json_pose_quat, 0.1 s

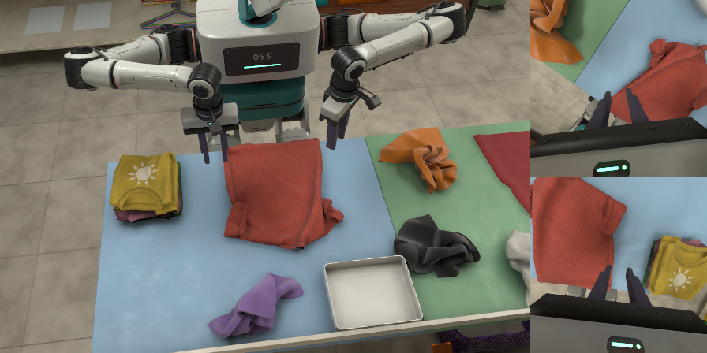R 383 -149 132, 0 0 -100, 0 -100 0, 35. L 364 168 131, -1 0 -100, 73 -68 -1, 35. Base. Camera 1194 -113 1115, -60 7 -80, 12 99 -1
{"right": {"position": [0.383, -0.149, 0.132], "rotation": [0.001, -1.000, -0.001, 0.001], "gripper": 0.035}, "left": {"position": [0.364, 0.168, 0.131], "rotation": [0.002, -0.917, -0.400, 0.006], "gripper": 0.035}, "base": [0.000, 0.000, 0.000]}

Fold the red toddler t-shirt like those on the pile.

{"right": {"position": [0.394, -0.152, 0.132], "rotation": [0.000, -1.000, -0.001, -0.003]}, "left": {"position": [0.373, 0.169, 0.132], "rotation": [0.002, -0.923, -0.384, 0.000]}}
